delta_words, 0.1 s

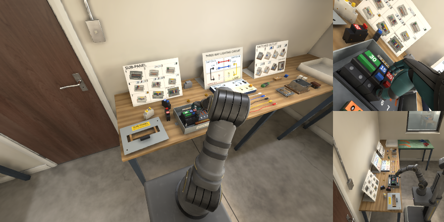R 195 610 554, 0 100 1, -35 0 94, 47, tips 13 10 104, 17 69 105, 4 69 105. Base. Camera 682, 0 73 68, 100 0 0

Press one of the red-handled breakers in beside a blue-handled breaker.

R down 13 near 1 tipnear 1 open 18t499491500i500511500m499511501 B500500500
